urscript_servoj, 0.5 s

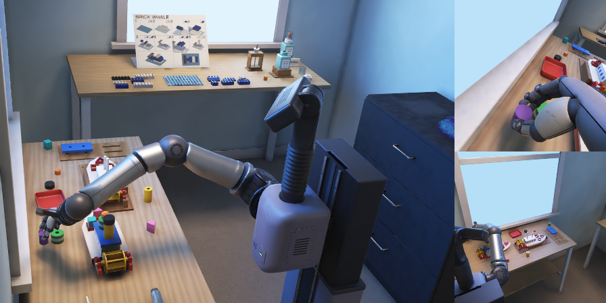R joints 119 16 27 64 94 64 -37, 673 -263 73, 46 -3 -89, -5 -100 0, 18, tips 13 22 104, 20 52 106, 5 54 105, -8 34 49. Torso joints 624. Base. Camera 715 1089 1063, -35 -82 -46, -94 34 11
servoj([2.0828, 0.2862, 0.4653, 1.1234, 1.6478, 1.1189, -0.6431])
rq_move(198)
set_thumb([0.013, 0.022, 0.104])
set_index([0.020, 0.052, 0.106])
set_middle([0.005, 0.054, 0.105])
set_ring([-0.008, 0.034, 0.049])
set_torso([0.624])
set_base([0.000, 0.000, 0.0000])

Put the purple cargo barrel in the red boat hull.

servoj([2.3545, 0.4667, 0.3855, 1.2770, 1.6676, 1.2706, -0.6884])
rq_move(244)
set_thumb([0.015, 0.035, 0.101])
set_index([0.019, 0.044, 0.104])
set_middle([0.005, 0.049, 0.103])
set_ring([-0.008, 0.036, 0.047])
